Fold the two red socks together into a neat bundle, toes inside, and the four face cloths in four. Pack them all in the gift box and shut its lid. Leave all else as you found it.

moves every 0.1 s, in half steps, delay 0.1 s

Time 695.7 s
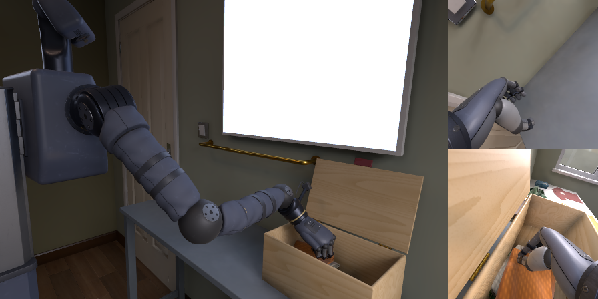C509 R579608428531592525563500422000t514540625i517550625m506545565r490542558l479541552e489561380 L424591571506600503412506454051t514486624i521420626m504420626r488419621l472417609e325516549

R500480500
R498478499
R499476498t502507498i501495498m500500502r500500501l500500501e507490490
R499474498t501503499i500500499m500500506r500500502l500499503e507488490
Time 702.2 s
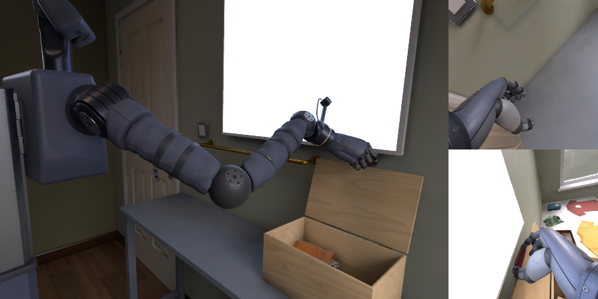C509 R604538436561562549562500422029t515516624i515577625m506544571r490540563l479539557e504543383 L424591571505600503412506454051t514486624i521420626m504420626r488419621l472417609e325516549

Rt501517497i502480496m500500497r500500497
Rt501519497i502480496m500500497l501501498
Rm500500497r500500497l500500498
Ri502480496m500500497l500500498
hold
Rm500500497r500501498l500501498
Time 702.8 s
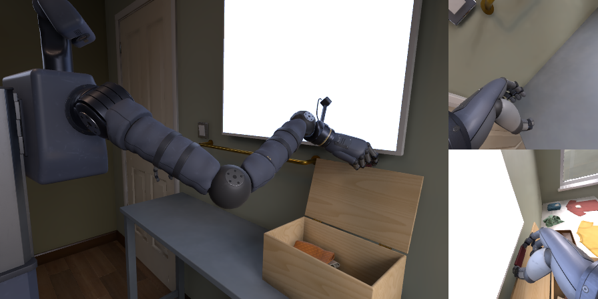C509 R604538436561562549562500422028t515517624i515576625m506544566r490540559l479540553e504543383 L424591571505600503412506454051t514486624i521420626m504420626r488419621l472417609e325516549

hold
hold
Rm500501499r499501499l500501499
hold
hold
Rr500501499
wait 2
R496498499
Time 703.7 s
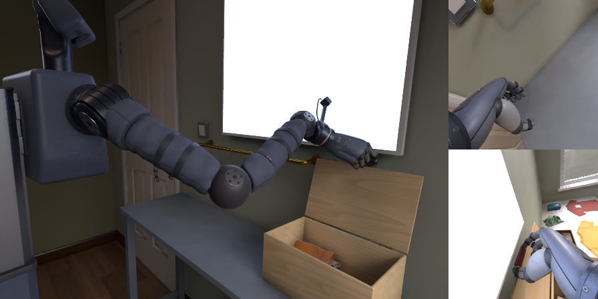C509 R604538436561562549562500422028t515517624i515576625m506545563r490542556l478542551e504543383 L424591571505600503412506454051t514486624i521420626m504420626r488419621l472417609e325516549

R493498496501498498500
R491496495
R491496495
R492496493
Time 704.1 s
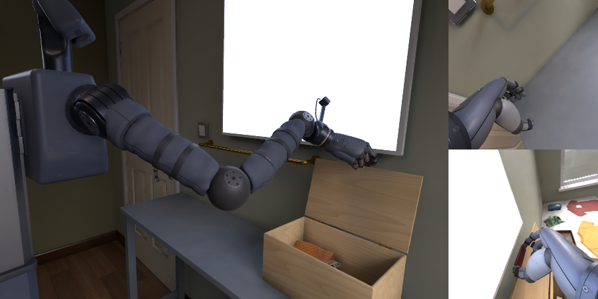C509 R603538435561561550563500422028t515517624i515576625m506545563r490542556l478542551e504543381 L424591571505600503412506454051t514486624i521420626m504420626r488419621l472417609e325516549

R490496493501500498500
R490496493
R490496493
R490496493
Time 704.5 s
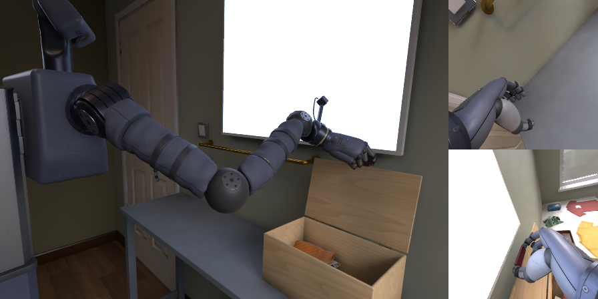C509 R601537433562561550563500422028t515517624i515576625m506545563r490542556l478542551e503544379 L424591571505600503412506454051t514486624i521420626m504420626r488419621l472417609e325516549

R492496493502500501500
R491496495
R490496493501500498500
R490496493
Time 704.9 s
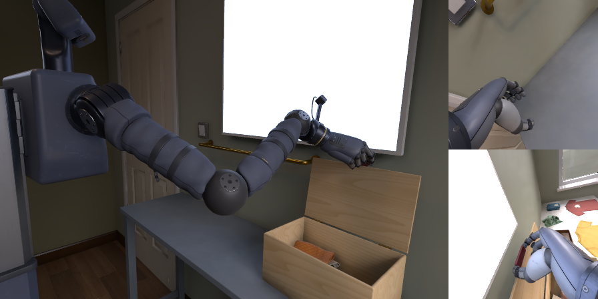C509 R599537432562560550563500422028t515517624i515576625m506545563r490542556l478542551e502544377 L424591571505600503412506454051t514486624i521420626m504420626r488419621l472417609e325516549

R490496493e496496484
R490496493
R490496493t503519496r500501500
R490496493
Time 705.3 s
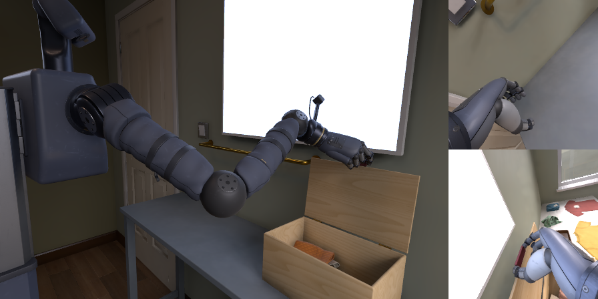C509 R597536430562560550563500422028t515517624i515576625m506545563r490543556l478542551e501544374 L424591571505600503412506454051t514486624i521420626m504420626r488419621l472417609e325516549

R490496493501500498500
R490496493
R490496493
R490496493
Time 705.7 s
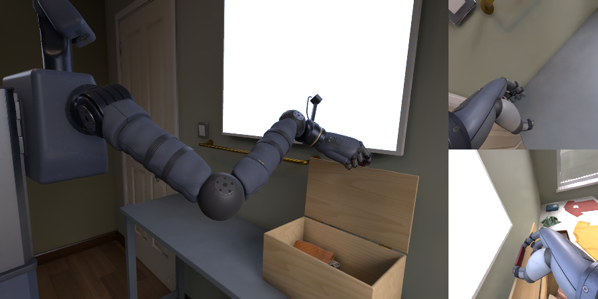C509 R595536429563559550563500422028t515517624i515576625m506545563r490543556l478542551e500544372 L424591571505600503412506454051t514486624i521420626m504420626r488419621l472417609e325516549

R492496493
R491496495502500499500
hold
hold
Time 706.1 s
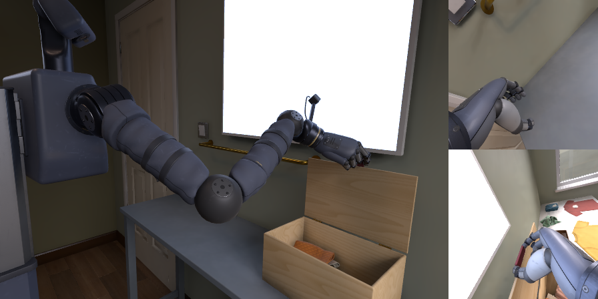C509 R594536427563559551563500422028t515517624i515576625m506545563r490543556l478542551e499545370 L424591571505600503412506454051t514486624i521420626m504420626r488419621l472417609e325516549

R498496499
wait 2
R497496497
R493496494498500501500
R490498493
R490498493500500500500
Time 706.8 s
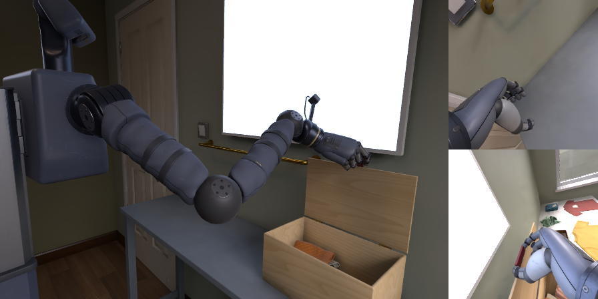C509 R593536427563559551563500422028t515517624i515576625m506545563r490543556l478542551e498545369 L424591571505600503412506454051t514486624i521420626m504420626r488419621l472417609e325516549

R488498492
R488498490
R486498490e494496484
R484498489
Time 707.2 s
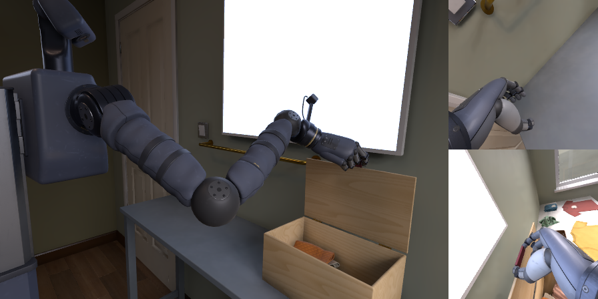C509 R591536425563559551563500422029t515516624i515576625m506545563r490543556l478542551e497546367 L424591571505600503412506454051t514486624i521420626m504420626r488419621l472417609e325516549

R483498487499500502500
R483498487
R481500486
R481500486
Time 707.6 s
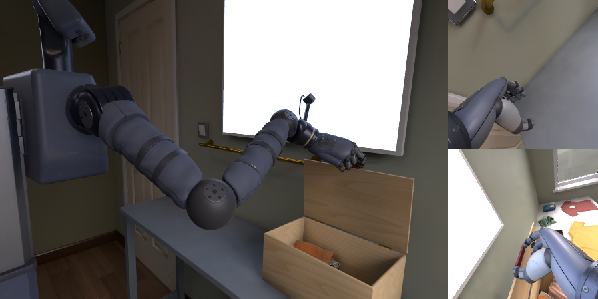C509 R588536423562560550563500422029t515516624i515576625m506545563r490543556l478542551e495546364 L424591571505600503412506454051t514486624i521420626m504420626r488419621l472417609e325516549

R480500484
R478500483498500501500
R478502483
R478504483e484506483
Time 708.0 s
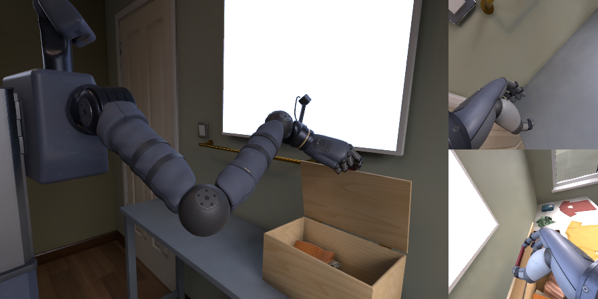C509 R583537419562561550563500422029t515516624i515576625m506545563r490543556l478542551e491548360 L424591571505600503412506454051t514486624i521420626m504420626r488419621l472417609e325516549

R478504483e484506483
R478504483e481510486
R476506482499500502500e481512488
R477508481e479512487
